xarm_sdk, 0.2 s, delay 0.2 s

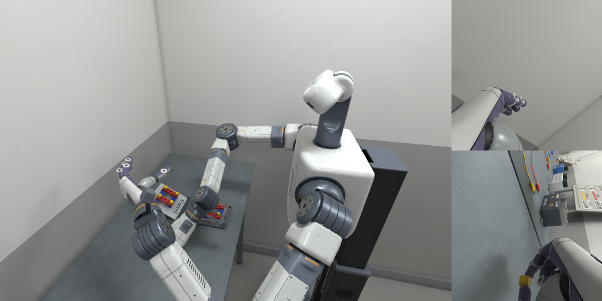R 528 161 61, 60 0 -80, 5 100 3, 3, tips 18 33 106, 18 59 108, 7 44 67, -10 40 60, -21 40 54. L 542 189 426, 3 -99 13, -99 -5 -14, 96, tips 15 12 123, 21 -106 124, 4 -106 125, -13 -107 122, -28 -104 102. Camera 204 693 784, 19 -86 -48, -97 -22 0
right.set_servo_cartesian([527.7, 161.3, 60.9, 177.5, 36.8, 175.9])
right.set_gripper_position(29)
right.move_thumb(17.9, 33.0, 106.2)
right.move_index(18.2, 58.7, 108.1)
right.move_middle(6.7, 44.0, 67.1)
right.move_ring(-9.6, 40.0, 59.7)
right.move_little(-21.2, 39.8, 54.3)
left.set_servo_cartesian([542.2, 188.7, 425.7, -48.3, -78.9, 140.8])
left.set_gripper_position(850)
left.move_thumb(15.0, 12.0, 123.1)
left.move_index(21.1, -105.6, 124.2)
left.move_middle(4.0, -106.2, 125.3)
left.move_ring(-12.6, -106.9, 121.5)
left.move_little(-28.1, -104.4, 102.2)

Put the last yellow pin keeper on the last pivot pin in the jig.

right.set_servo_cartesian([492.2, 70.0, 62.2, 177.5, 37.0, 168.6])
right.set_gripper_position(5)
right.move_thumb(17.8, 37.0, 104.2)
right.move_index(19.2, 52.2, 105.1)
right.move_middle(6.7, 44.5, 63.1)
right.move_ring(-9.6, 41.0, 57.2)
right.move_little(-21.3, 41.2, 51.2)
left.set_servo_cartesian([542.4, 187.8, 425.9, -48.4, -79.0, 141.0])
